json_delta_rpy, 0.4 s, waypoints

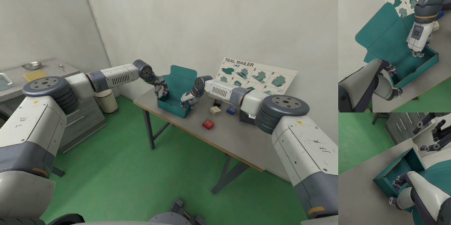R 711 -58 844, 14 -26 -96, 30 93 -21, 19, tips 15 31 124, 24 66 125, 6 64 125, -10 40 65, -21 39 59. L 708 123 931, -1 0 -100, -86 51 1, 44, tips 14 -17 125, 24 -76 125, 6 -77 125, -10 -40 67, -22 -39 59. Base. Head 6 44. Camera 132 9 1341, 72 8 -69, 11 -99 0

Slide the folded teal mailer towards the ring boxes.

{"right": {"position": {"x": -6.4, "y": 3.3, "z": -2.0}, "rotation": {"roll": 0.6, "pitch": 2.3, "yaw": -5.2}, "grip": 0.15, "thumb": {"thumb_x": 0.0, "thumb_y": 3.5, "thumb_z": 0.3}, "index": {"index_x": 0.0, "index_y": -3.5, "index_z": 0.0}, "middle": {"middle_x": 0.0, "middle_y": -4.0, "middle_z": 0.0}, "ring": {"ring_x": 0.1, "ring_y": 1.0, "ring_z": 0.5}, "little": {"little_x": 0.1, "little_y": 0.8, "little_z": 0.6}}, "left": {"position": {"x": -0.2, "y": 0.9, "z": 1.0}, "thumb": {"thumb_x": 0.2, "thumb_y": -0.9, "thumb_z": -1.0}, "index": {"index_x": 0.0, "index_y": -0.1, "index_z": 0.0}, "middle": {"middle_x": 0.4, "middle_y": -0.4, "middle_z": 0.2}, "ring": {"ring_x": -0.1, "ring_y": 0.7, "ring_z": 0.4}, "little": {"little_x": 0.2, "little_y": 0.1, "little_z": 0.0}}, "base": {"forward": 0.3, "left": -0.2, "turn_left": 0.0}, "head": {"pan": 0.0, "tilt": -0.1}}
